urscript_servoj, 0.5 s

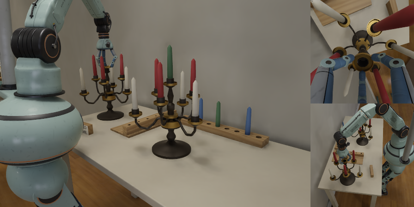R joints -35 32 88 -4 57 -94, 447 313 1031, -1 -2 -100, -66 75 -1, 48, tips 0 -30 146, 29 17 146, -28 16 146. Torso joints 313. Base. Camera -286 -898 1172, 65 71 -26, 73 -68 -3
servoj([-0.6184, 0.5592, 1.5309, -0.0747, 1.0032, -1.6340])
rq_move(168)
set_thumb([0.000, -0.030, 0.146])
set_index([0.029, 0.017, 0.146])
set_middle([-0.028, 0.016, 0.146])
set_torso([0.313])
set_base([0.000, 0.000, 0.0000])

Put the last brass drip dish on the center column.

servoj([-0.6173, 0.5763, 1.5436, -0.0762, 0.9730, -1.6322])
rq_move(195)
set_thumb([0.000, -0.025, 0.145])
set_index([0.022, 0.013, 0.144])
set_middle([-0.021, 0.012, 0.143])
